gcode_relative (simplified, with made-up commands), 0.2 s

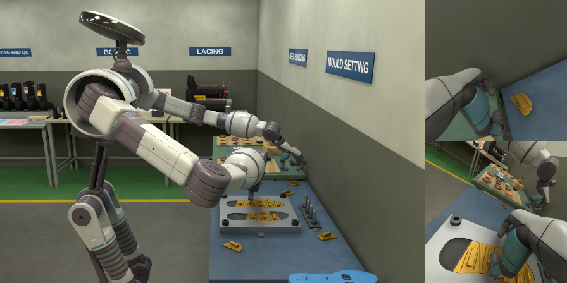R 593 91 873, -1 0 -100, 20 98 0, 26, tips 24 26 133, 25 90 135, 9 54 92. L 843 433 876, 0 0 -100, -99 -15 0, 26, tips 24 -26 133, 25 -91 135, 8 -54 93. Base. Camera 439 -1426 1547, -2 97 -26, 100 1 -1

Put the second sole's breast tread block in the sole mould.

T1 G91 G1 X43.6 Y33.1 Z-0.8 A0.2 B0.0 C-9.1 S25.7
